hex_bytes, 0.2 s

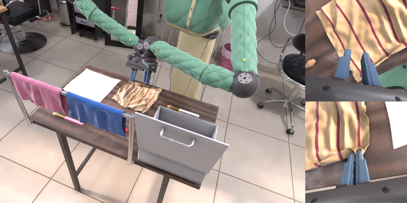R -46 871 1087, -19 82 -54, -94 1 35, 2. L 42 787 984, -5 97 -24, -35 21 91, 20. Camera 1653, 7 69 72, 100 -10 0

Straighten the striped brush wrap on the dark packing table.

800801800800800800F7C93A83F81D79478F669D1F
